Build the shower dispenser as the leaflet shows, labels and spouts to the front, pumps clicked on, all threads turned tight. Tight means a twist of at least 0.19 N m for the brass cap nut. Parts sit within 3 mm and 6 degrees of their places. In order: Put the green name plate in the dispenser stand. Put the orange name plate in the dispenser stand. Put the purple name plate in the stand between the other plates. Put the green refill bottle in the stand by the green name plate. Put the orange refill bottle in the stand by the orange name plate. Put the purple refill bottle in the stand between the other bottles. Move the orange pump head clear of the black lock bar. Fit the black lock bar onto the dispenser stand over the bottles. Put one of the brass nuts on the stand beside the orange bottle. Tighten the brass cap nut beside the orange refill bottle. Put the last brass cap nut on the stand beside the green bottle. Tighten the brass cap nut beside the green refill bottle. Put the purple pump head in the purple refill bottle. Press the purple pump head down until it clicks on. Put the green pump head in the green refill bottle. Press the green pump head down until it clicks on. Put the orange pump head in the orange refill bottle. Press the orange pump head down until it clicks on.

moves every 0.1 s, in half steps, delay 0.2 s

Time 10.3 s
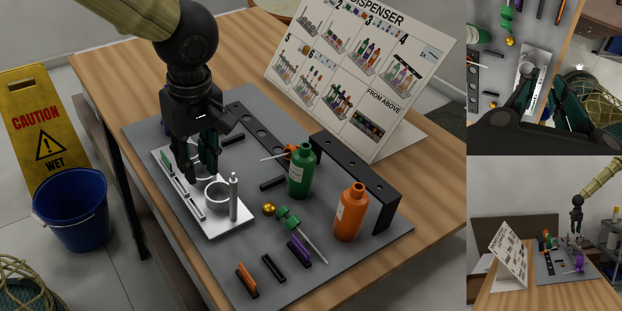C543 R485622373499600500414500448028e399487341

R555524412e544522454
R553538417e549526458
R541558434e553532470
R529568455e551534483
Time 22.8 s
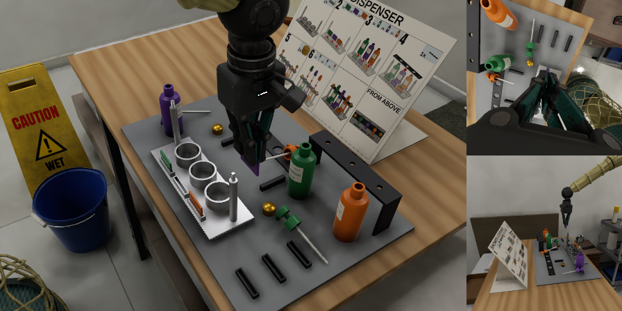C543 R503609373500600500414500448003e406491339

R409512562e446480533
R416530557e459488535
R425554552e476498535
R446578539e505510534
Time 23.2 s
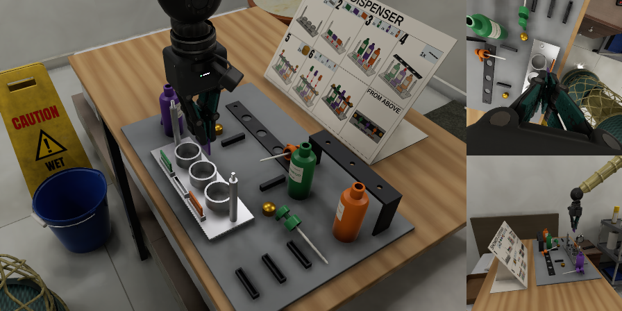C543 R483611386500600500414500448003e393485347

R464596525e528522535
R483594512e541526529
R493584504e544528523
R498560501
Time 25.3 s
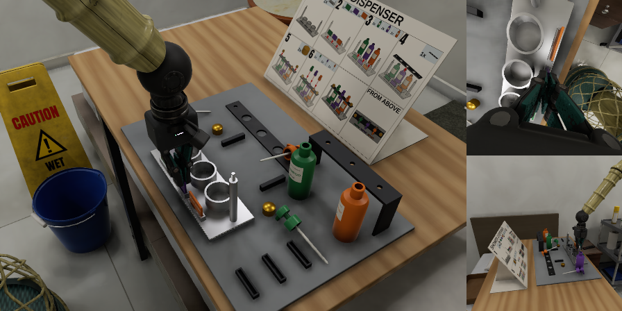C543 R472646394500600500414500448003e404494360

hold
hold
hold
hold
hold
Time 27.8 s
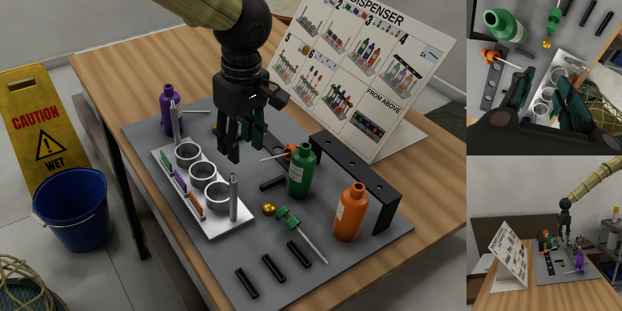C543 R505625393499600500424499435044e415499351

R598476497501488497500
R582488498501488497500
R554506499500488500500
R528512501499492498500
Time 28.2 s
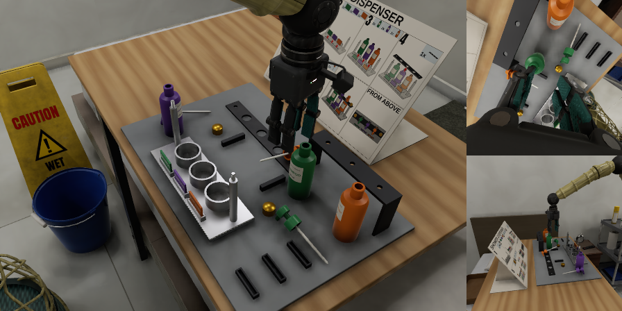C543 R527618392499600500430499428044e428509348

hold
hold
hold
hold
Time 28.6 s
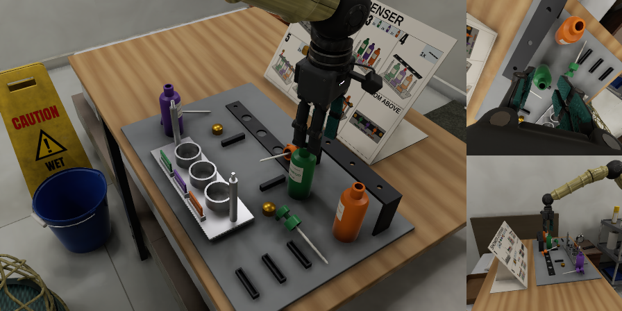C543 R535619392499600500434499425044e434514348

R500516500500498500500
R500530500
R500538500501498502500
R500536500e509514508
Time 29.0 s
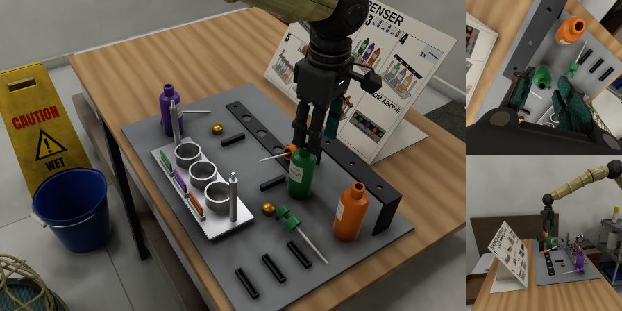C543 R535620392500600500435500424044e434514347

R498530501
R499520503
hold
hold
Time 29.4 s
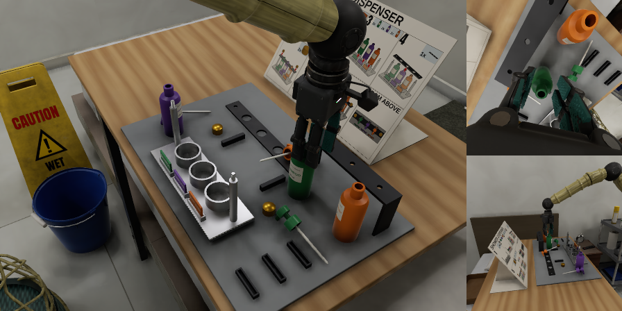C543 R535628392499600500435500424044e436518349

R498498501500500500460
R498500501500500500460
R500500500500500500460
R500500500500500500470
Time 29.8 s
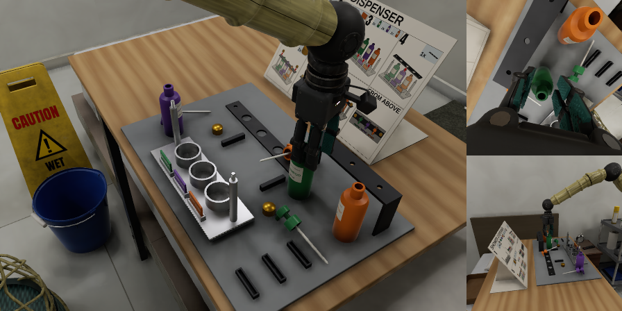C543 R535629392499600500435500424044e436518349

hold
hold
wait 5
R500482500
R498464501
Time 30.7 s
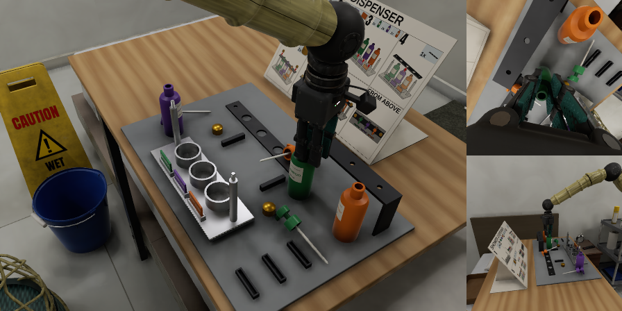C543 R535629392499600500435500424020e436518349

R489442504
R475430508499498498500
R447438519500496500500
R422454530
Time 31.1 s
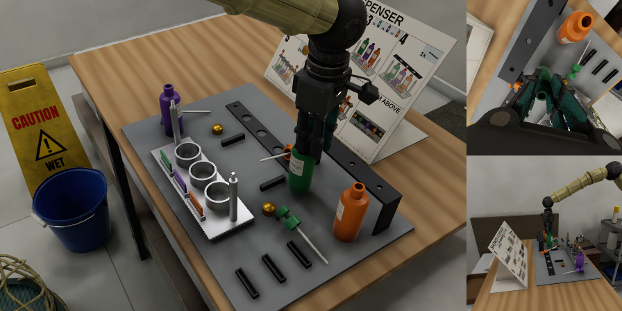C543 R535623392499600500435500424020e434515348

R408470535500498500500
R406474535e431446514
R404478534501498502500
R404480534
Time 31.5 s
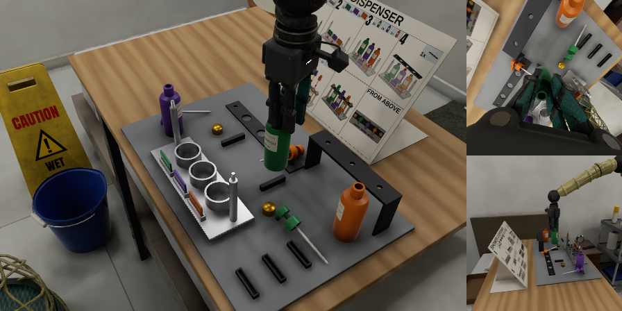C543 R520612398500600500437500422020e422504348

R404482534499498503500
R404482536
R404490536500496500500e435468515
R409502532e442472515
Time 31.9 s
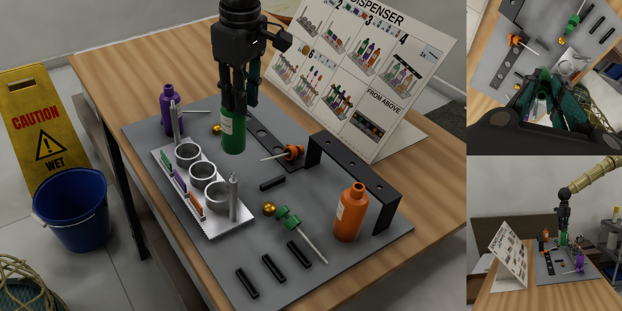C543 R499608405500600500438500421020e407494351

R427520526501498502500e463486514
R449534519501498502500e485496513
R478536509501498502500
R492526503
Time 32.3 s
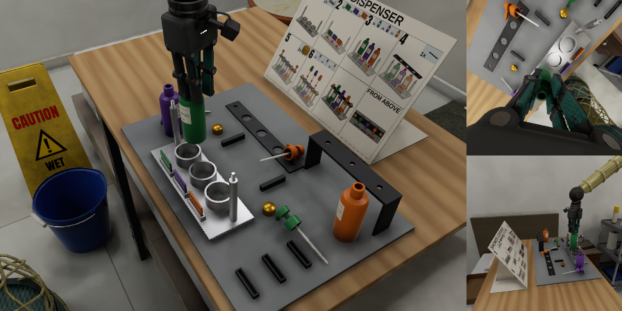C543 R480609411500600500440500420020e395488354

R498518501
R500514500
R500508500
hold
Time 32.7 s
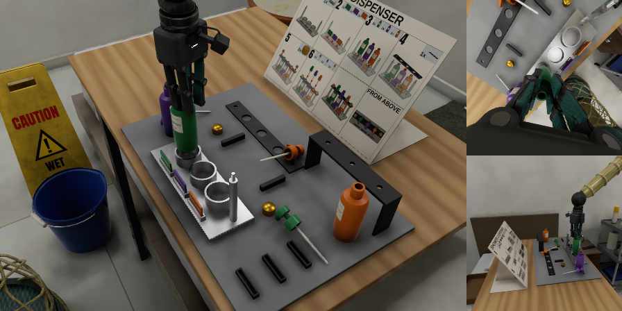C543 R477615413499600500440500420020e396489356

hold
hold
hold
R501504502
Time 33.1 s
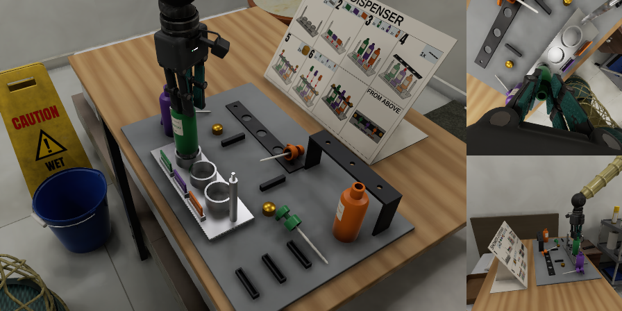C543 R477617413499600500440500420020e397489356

R501508502500498500500
R500508500
R500506500
R498506501
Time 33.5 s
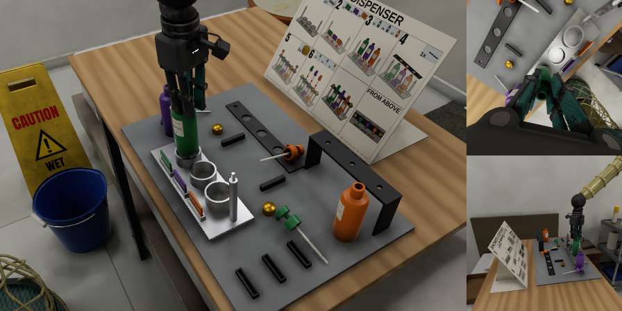C543 R477618413500600500441500419020e398490356

R498508501
R500514500
R500520500
R500524500
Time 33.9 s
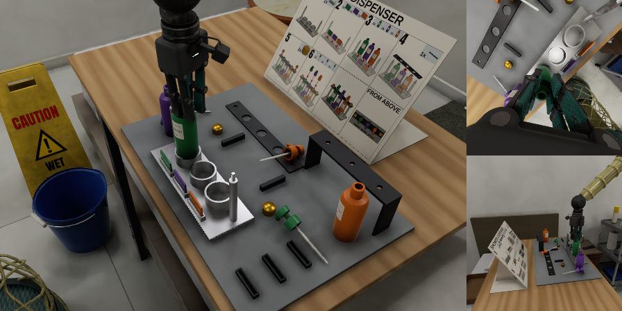C543 R477620413500600500441500419020e398490357

R500522500
R500516500
R498510501
R498506501
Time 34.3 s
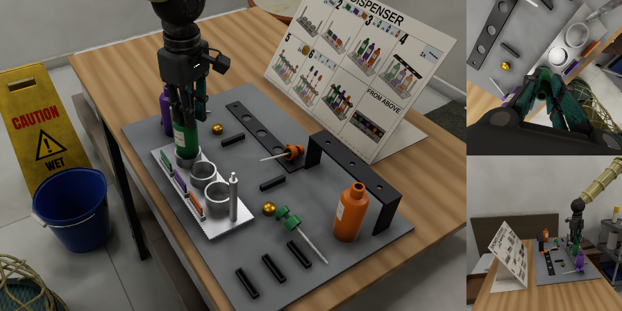C543 R477625413499600500441500419020e401492358

hold
R500500500
hold
R500502500498500501514
hold
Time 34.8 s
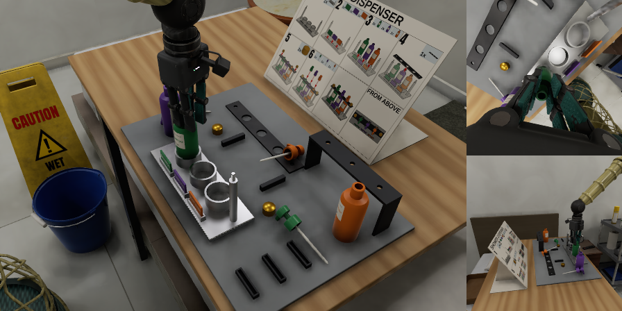C543 R477626413499600500441500419020e402492358

R500500500500500500500
hold
R500496500
R498482501e488494502
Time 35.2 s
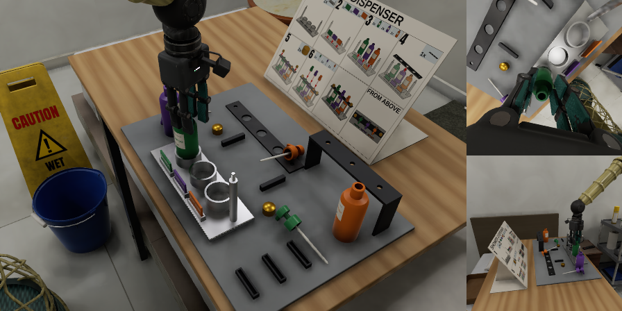C543 R477626413499600500441499419034e402492358

R498466501500502500510
R499456498500514500500
R508456493500526500500
R535470478500540500500
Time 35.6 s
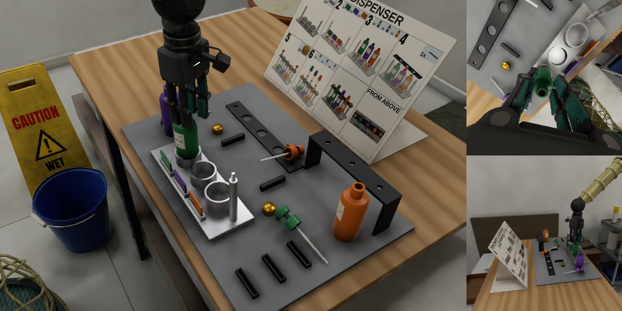C543 R477623413499600500441499420037e400491358

R565482460500552500500
R589490443500552500500e529520511
R600494433500548500500e542526507
R605496429500552500500e549530507
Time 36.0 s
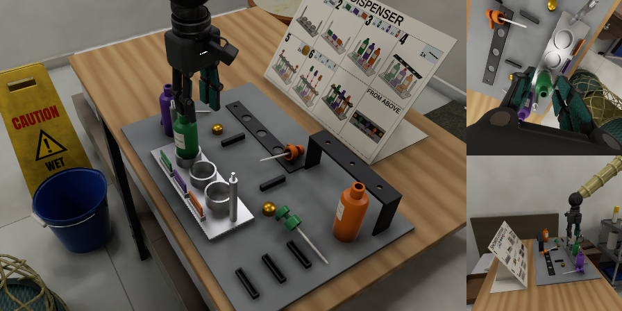C543 R485616408499600500420499440044e398491359

R607498429499560498500e551534508
R607500429499564498500e554540510
R606500431499562498500
R607498429497560499500
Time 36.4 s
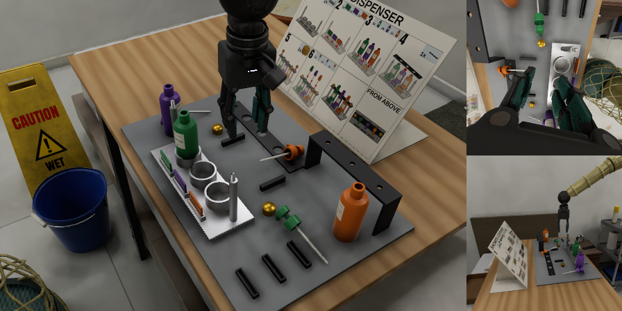C543 R507615393499600501403499476044e408497360

R605500429497558499500
R606504431499556498500
R601508435499552498500
R580514448499550498500e555556501
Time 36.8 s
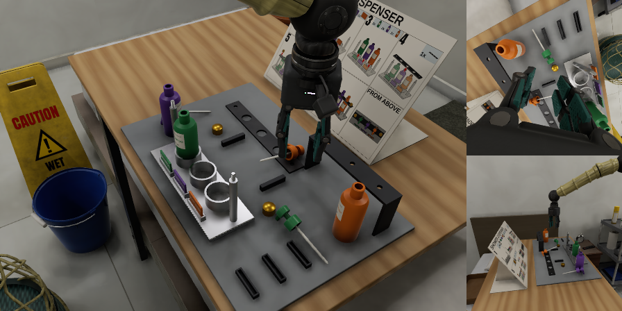C543 R530614378499600500402499521044e422508360

R555520463499548498500
R526518483499536498500
R508512493499524498500
R502506499
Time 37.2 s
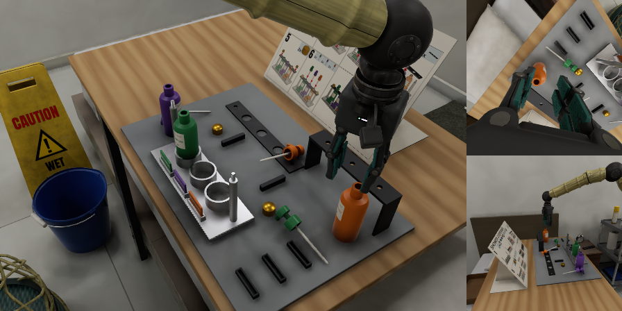C543 R548617366499600500417499556044e434520359

hold
hold
hold
hold
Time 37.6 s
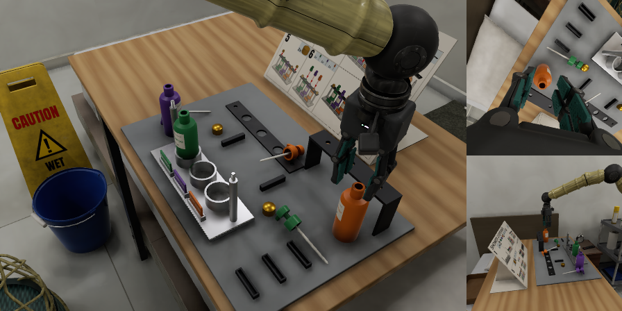C543 R549619366499600500424499565044e436521360

hold
R498498501
hold
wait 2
R501514502500504500500
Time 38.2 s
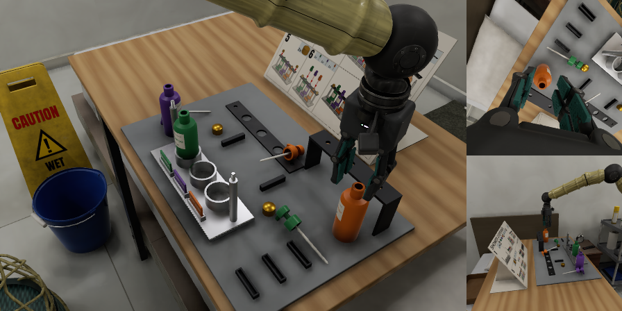C543 R549619366500600500424500565044e435521360

R501530502500506500500
R501540502
R500538500500502500500
R500528500
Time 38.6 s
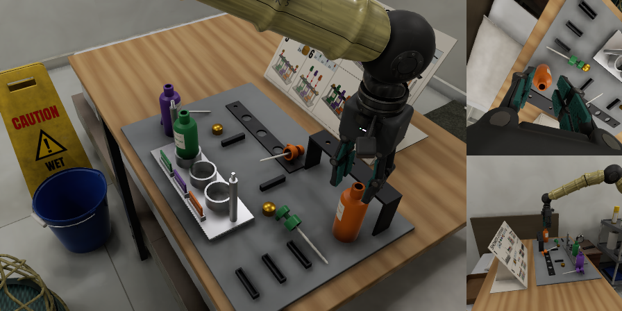C543 R549622366500600500425500566044e436522361

R498518501
hold
hold
hold
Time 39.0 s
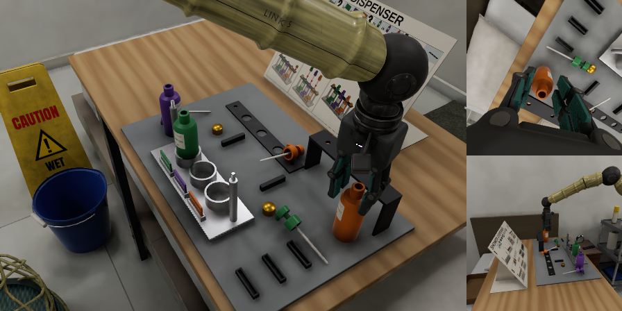C543 R549629366500600500426500567044e438525361

R500500500500500500460
R500500500500500500460
R500500500500500500460
R501498502500500500470
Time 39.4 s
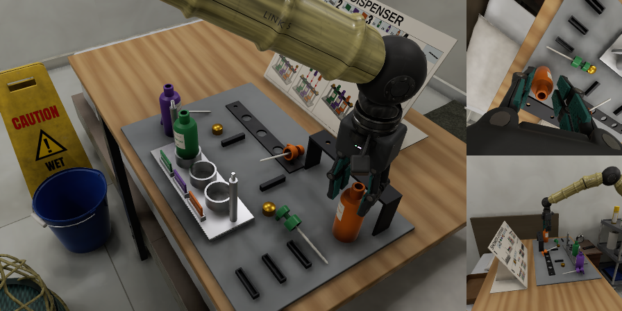C543 R549629366500600500426500567039e438525361

hold
hold
hold
hold
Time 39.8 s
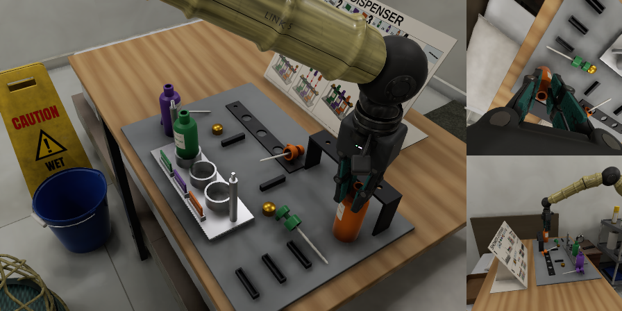C543 R549629366499600500426500567020e438525361

R498480501
R496460501500496500500
R482446504500486500500e475470500
R463440510500476500500
R439436518500474500500
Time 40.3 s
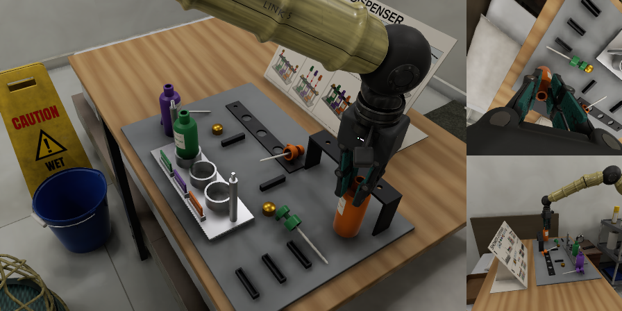C543 R549624366499600500424499565020e437523360

R420434524500476500500
R410436526500478500500
R408438528500478500500
R408440526501476502500e415438505
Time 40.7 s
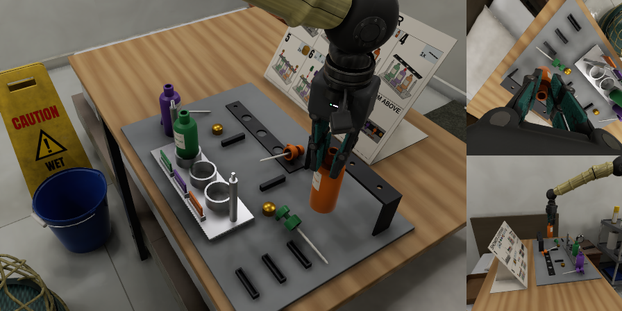C543 R535611370500600500413500550020e425510361

R408440526501474502500
R406440527498472501500
R406446527498470501500
R410466528501468502500
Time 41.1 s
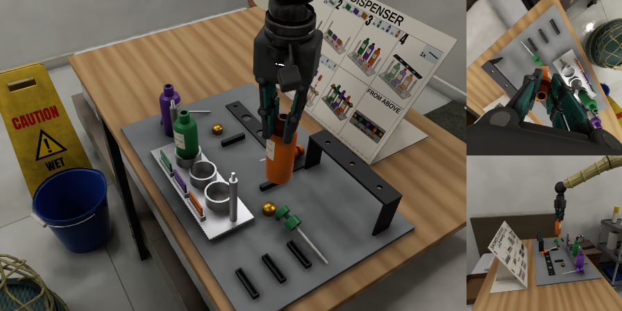C543 R515598376500600500406500533020e406496361

R420494524501464502500
R439536518501462502500e473482483
R458570512501464502500e504498488
R479586507501470502500
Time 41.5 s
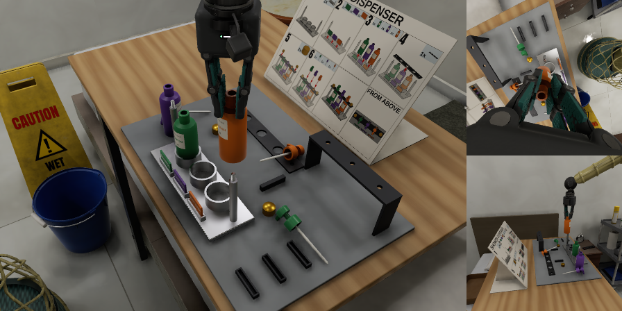C543 R497594381500600500400501508020e390487358

R492582503501476502500
R498560501500484500500
R499536503
R498520501500498500500
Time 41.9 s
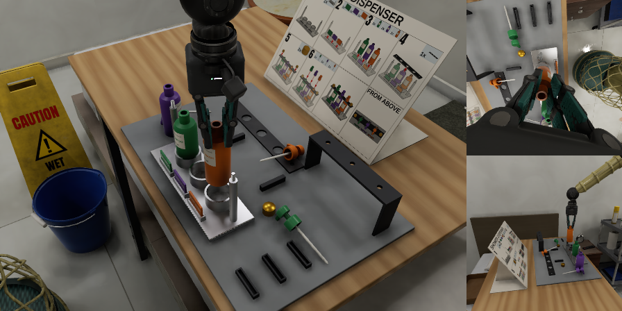C543 R492611382499600500401499487020e394488356

R498516501
R500510500
R500502500
hold
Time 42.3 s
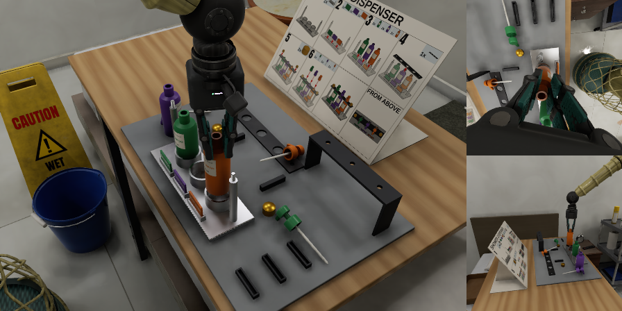C543 R492617382499600500401499485020e397489356

hold
R499504498502500499500
R499508498
R499508498
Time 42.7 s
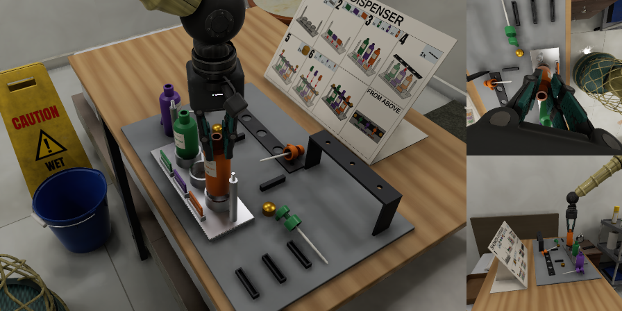C543 R492617382499600500401499485020e397489356

R500506500
R500506500
R500506500
R500512500e505504509
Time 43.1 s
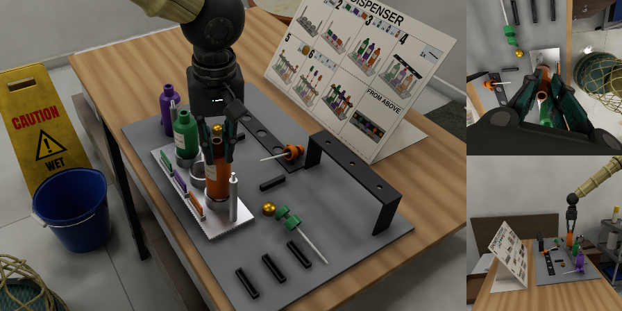C543 R492619382500600501401500485020e398490355

R500520500
R498524501
R498524501
R500518500
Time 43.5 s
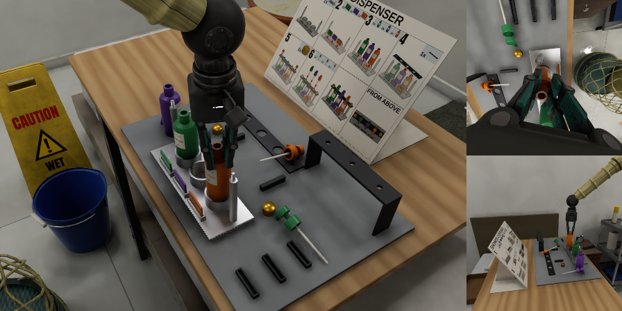C543 R492622382500600500401500485020e400491356

R500510500
R498504501
R498500501
hold
